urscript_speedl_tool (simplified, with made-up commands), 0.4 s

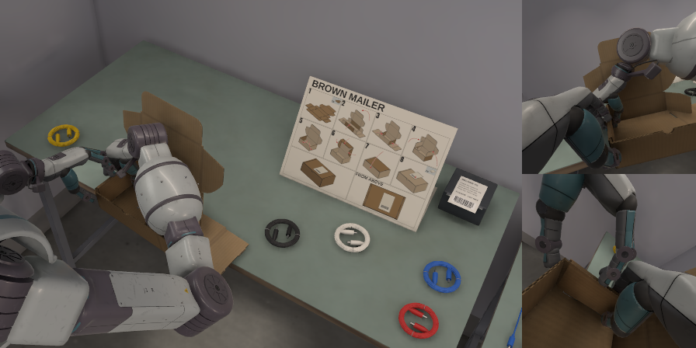R -331 1225 1160, 8 99 12, -77 -2 64, 5, tips 21 37 152, 30 61 153, 6 64 153. L -390 1169 1074, 50 86 9, -45 34 -82, 62, tips 21 -17 154, 29 -100 155, 6 -99 154. Base. Camera 2053, 3 72 69, 100 -3 0

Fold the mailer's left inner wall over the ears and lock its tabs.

right: speedl(in_tool([0.001, -0.001, 0.001, 0.00, 0.00, 0.00]), a=5)
right: rq_move(255)
right: set_thumb([0.003, -0.010, 0.006])
right: set_index([0.001, 0.008, 0.007])
right: set_middle([-0.003, -0.003, 0.003])
left: speedl(in_tool([-0.008, 0.008, 0.034, 0.00, 0.00, 0.00]), a=5)
left: rq_move(124)
left: set_thumb([0.000, 0.000, 0.000])
left: set_index([0.000, 0.000, 0.000])
left: set_middle([0.000, 0.000, 0.000])
set_base([0.000, 0.000, 0.000])
